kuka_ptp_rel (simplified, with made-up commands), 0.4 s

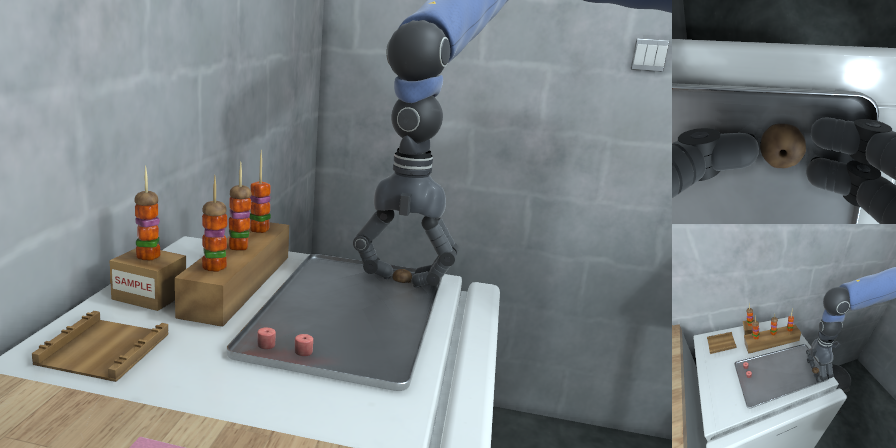R joints 104 52 -122 123 -68 -5 -12, 601 -307 7, -1 0 -100, -99 17 0, 33, tips 0 -29 159, 15 27 160, -15 27 160. Torso joints 710. Base. Camera 625 708 419, 8 -95 -31, -99 -11 6

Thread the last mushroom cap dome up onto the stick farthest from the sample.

PTP_REL {A1 -0.07, A2 -0.03, A3 0.00, A4 -0.11, A5 0.04, A6 -0.01, A7 -0.07}
GRIP(20.0)
SET_thumb({thumb_x 0.0, thumb_y 7.0, thumb_z -0.2})
SET_index({index_x 0.0, index_y -8.3, index_z -0.2})
SET_middle({middle_x 0.0, middle_y -7.9, middle_z -0.2})
